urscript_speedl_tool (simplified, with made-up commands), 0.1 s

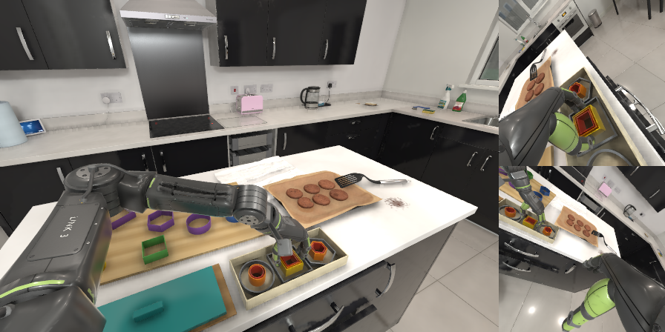R 418 241 153, 0 100 0, -16 0 99, 96, tips 15 -12 123, 21 106 124, 4 106 125, -13 107 122, -28 104 102. L 102 457 372, -1 100 2, -91 0 -41, 48, tips 15 -14 124, 24 -77 125, 6 -77 125, -10 -43 56, -22 -42 51. Base. Camera 1439, 0 46 89, 100 0 0

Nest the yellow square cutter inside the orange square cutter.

right: speedl(in_tool([0.000, 0.000, 0.000, 0.00, 0.00, 0.00]), a=5)
right: rq_move(0)
right: set_thumb([0.000, 0.000, 0.000])
right: set_index([0.000, 0.000, 0.000])
right: set_middle([0.000, 0.000, 0.000])
right: set_ring([0.000, 0.000, 0.000])
right: set_little([0.000, 0.000, 0.000])
left: speedl(in_tool([0.000, 0.000, 0.000, 0.00, 0.00, 0.00]), a=5)
left: rq_move(114)
left: set_thumb([0.000, 0.014, 0.001])
left: set_index([0.000, -0.014, 0.001])
left: set_middle([0.000, -0.014, 0.001])
left: set_ring([0.000, 0.000, 0.000])
left: set_little([0.000, 0.000, 0.000])
set_base([0.000, 0.000, 0.00])
